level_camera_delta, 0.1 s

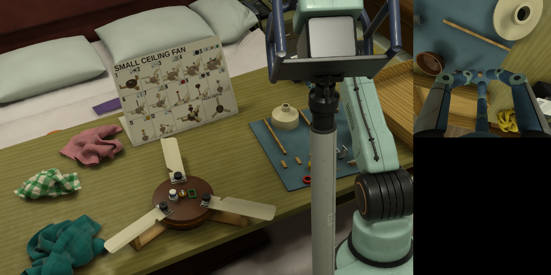R 336 1150 1574, 12 99 -5, -14 6 99, 18, tips 0 -17 145, 15 8 144, -14 8 144. Base. Camera 1290, -4 65 76, 100 6 0

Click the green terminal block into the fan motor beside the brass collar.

R559495507491463496492t500500500i499499500m501500500 B500500500
